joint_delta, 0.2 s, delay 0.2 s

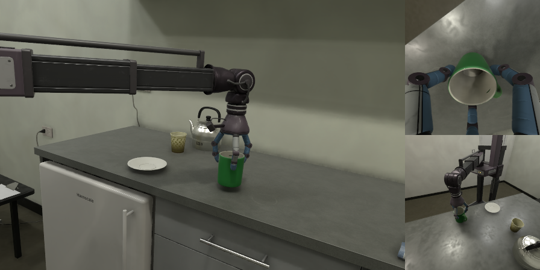R joints -37 192 192 0 -90 -65, 711 493 92, 0 0 -100, -20 98 0, 71, tips 0 -44 146, 38 22 147, -37 21 146. Torso joints 758. Camera 754 -392 387, -15 96 -24, 98 17 7

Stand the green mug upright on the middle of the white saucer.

R500500500500500500485t500531490i460477480m539477480 T519
